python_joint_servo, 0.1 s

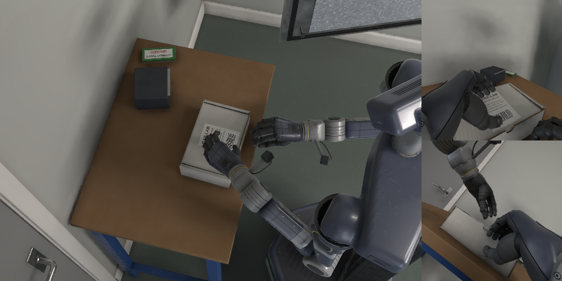R joints -40 -29 9 117 -35 5 40, 393 -3 959, 68 48 -56, 46 32 83, 20, tips 15 30 124, 21 64 125, 4 65 125, -13 69 123, -28 67 109. L joints -19 2 17 124 31 -60 15, 475 65 1023, 34 -66 -67, -92 -9 -38, 52, tips 11 -10 125, 21 -76 126, 4 -77 126, -12 -77 121, -28 -79 109. Torso joints 600. Base. Camera 135 659 2525, 23 -35 -91, -87 -50 -3
right.servo_j([-0.697, -0.498, 0.156, 2.050, -0.615, 0.085, 0.691])
right.gripper.move(0.020)
right.move_thumb(0.015, 0.030, 0.124)
right.move_index(0.021, 0.064, 0.125)
right.move_middle(0.004, 0.065, 0.125)
right.move_ring(-0.013, 0.069, 0.123)
right.move_little(-0.028, 0.067, 0.109)
left.servo_j([-0.332, 0.029, 0.298, 2.165, 0.534, -1.041, 0.270])
left.gripper.move(0.052)
left.move_thumb(0.011, -0.010, 0.125)
left.move_index(0.021, -0.076, 0.126)
left.move_middle(0.004, -0.077, 0.126)
left.move_ring(-0.012, -0.077, 0.121)
left.move_little(-0.028, -0.079, 0.109)
torso.move(0.600)
base.move(0.000, 0.000, 0.000)

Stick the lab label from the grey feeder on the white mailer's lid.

right.servo_j([-0.803, -0.591, 0.277, 2.137, -0.590, 0.078, 0.746])
right.gripper.move(0.027)
right.move_thumb(0.015, 0.026, 0.124)
right.move_index(0.021, 0.068, 0.125)
right.move_middle(0.004, 0.068, 0.125)
right.move_ring(-0.013, 0.068, 0.122)
right.move_little(-0.028, 0.071, 0.109)
left.servo_j([-0.244, 0.054, 0.371, 2.209, 0.707, -1.162, 0.172])
left.gripper.move(0.045)
left.move_thumb(0.015, -0.016, 0.125)
left.move_ring(-0.012, -0.077, 0.122)
